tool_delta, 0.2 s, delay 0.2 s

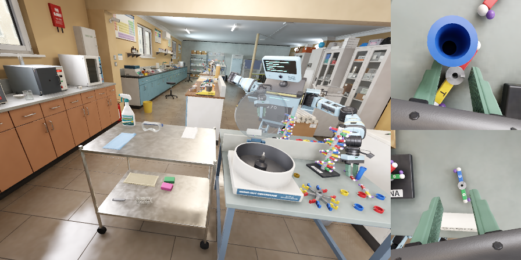R 585 401 1319, 5 93 -37, -99 1 -11, 36. L 1005 597 817, 3 93 -37, -100 0 -7, 36. Base. Camera 618, 2 40 92, 100 -6 0

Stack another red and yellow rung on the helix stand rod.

L500500499500500500464 B500500500
